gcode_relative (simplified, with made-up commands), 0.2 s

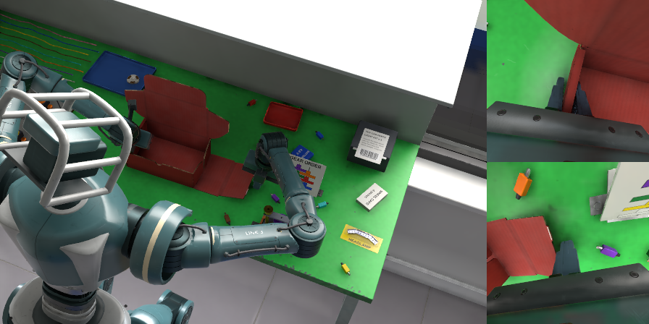R 459 -289 18, -1 15 -99, 4 -99 -15, 0. L 464 96 23, 50 11 -86, 8 -99 -8, 15. Base. Camera -507 -585 1511, 55 20 -81, 38 -93 3

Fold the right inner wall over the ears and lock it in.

T1 G91 G1 X-0.8 Y9.7 Z0.0 A0.9 B0.4 C0.0 S0.0
T2 G91 G1 X0.0 Y0.0 Z0.0 A0.0 B0.0 C0.0 S11.9
